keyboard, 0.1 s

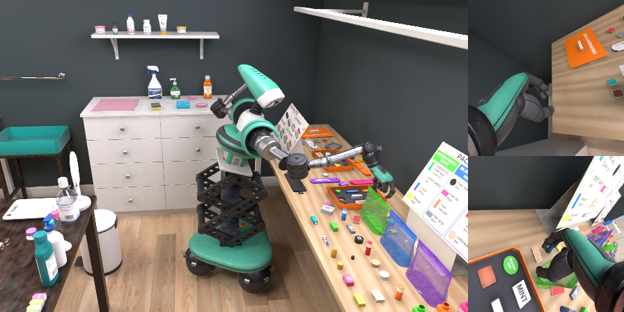R 697 850 1473, -1 100 1, 70 1 -71, 43, tips 15 18 124, 24 76 126, 6 76 125, -10 40 66, -21 39 59. L 254 748 2535, 1 100 0, -87 1 -50, 22, tips 15 -29 125, 24 -65 126, 7 -66 125, -10 -40 66, -21 -39 59. Base. Camera 953, 1 42 91, 100 -2 0

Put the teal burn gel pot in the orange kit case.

R> d6 f1 s20 e6
